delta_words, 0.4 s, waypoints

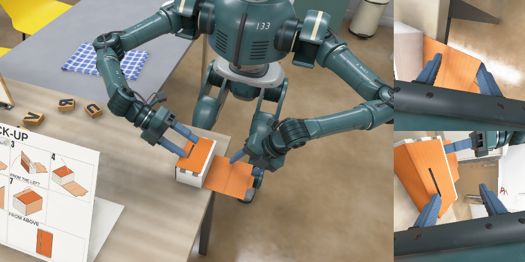R 0 656 594, 84 46 -30, 44 -89 -14, 68. L 166 754 607, -49 86 16, 81 51 -28, 60. Base. Camera 1562, 3 71 70, 100 -4 0

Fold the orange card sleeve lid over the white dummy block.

R left 1 down 5 tipaway 0 open 1 L left 13 up 56 away 4 tipaway 7 tipleft 19 B500500500
